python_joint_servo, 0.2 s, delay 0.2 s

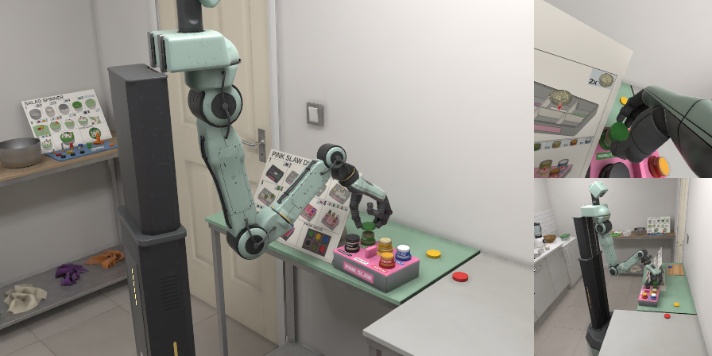R joints -1 4 127 -11 -96 13, 554 -13 131, 0 0 -100, 96 -29 0, 38, tips 20 26 149, 31 83 150, 8 84 150, -14 50 71. Torso joints 701. Base. Camera -447 -1449 891, 39 86 -33, 90 -43 -4
arm.servo_j([-0.012, 0.078, 2.217, -0.184, -1.672, 0.233])
arm.gripper.move(0.038)
arm.move_thumb(0.020, 0.026, 0.149)
arm.move_index(0.031, 0.083, 0.150)
arm.move_middle(0.008, 0.084, 0.150)
arm.move_ring(-0.014, 0.050, 0.071)
torso.move(0.701)
base.move(0.000, 0.000, 0.000)

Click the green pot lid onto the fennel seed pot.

arm.servo_j([-0.012, 0.071, 2.207, -0.184, -1.656, 0.237])
arm.gripper.move(0.023)
arm.move_thumb(0.019, 0.032, 0.148)
arm.move_index(0.031, 0.080, 0.149)
arm.move_middle(0.008, 0.081, 0.149)
